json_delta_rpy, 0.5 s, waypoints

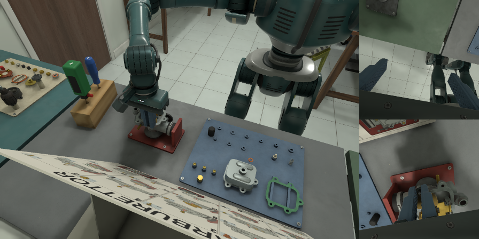R 502 -351 98, 0 0 -100, -1 -100 0, 9. L 331 366 307, 0 0 -100, 0 -100 0, 110. Base. Camera 861 -113 563, -63 -25 -73, -37 93 0

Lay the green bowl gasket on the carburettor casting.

{"right": {"position": {"x": 1.5, "y": 17.3, "z": 38.6}, "rotation": {"roll": 0.0, "pitch": 0.0, "yaw": -3.9}, "grip": 0.43}}
